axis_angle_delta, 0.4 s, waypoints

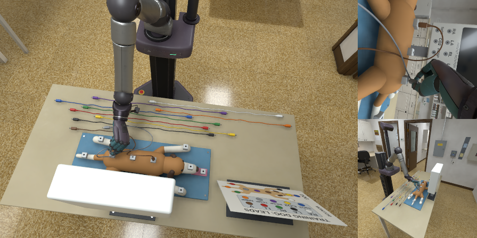R 655 -106 153, 61 -54 -58, 70 71 8, 0, tips 16 37 124, 16 58 126, 6 45 63, -10 43 56, -22 42 51. Base. Camera 920 159 1079, -44 0 -90, -12 99 5

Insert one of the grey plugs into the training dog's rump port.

position: -0.3 -0.4 -1.2; rotation: 0.08 0.97 -0.24 0.7; gripper: 0.0; thumb: 0.4 3.5 -1.8; index: 0.7 -3.6 -2.1; ring: 0.0 0.0 0.1; little: 0.0 0.0 0.0
base: 0.0 0.0 0.0
